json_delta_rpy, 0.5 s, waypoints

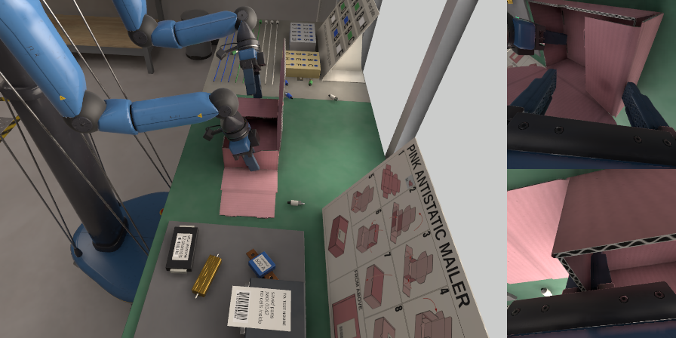R 523 -115 19, 35 1 -94, -3 100 0, 7. L 507 95 122, 20 -65 -73, 14 76 -64, 94. Base. Camera 569 -814 731, -5 69 -72, 100 8 1

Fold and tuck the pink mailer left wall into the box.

{"right": {"position": {"x": 0.1, "y": 0.0, "z": -14.2}, "rotation": {"roll": -0.1, "pitch": 0.2, "yaw": -0.1}, "grip": 0.04}, "left": {"position": {"x": 6.6, "y": 14.0, "z": -12.9}, "rotation": {"roll": 0.7, "pitch": 1.9, "yaw": -0.5}, "grip": 0.62}, "base": {"forward": 0.0, "left": -0.1, "turn_left": 0.0}}
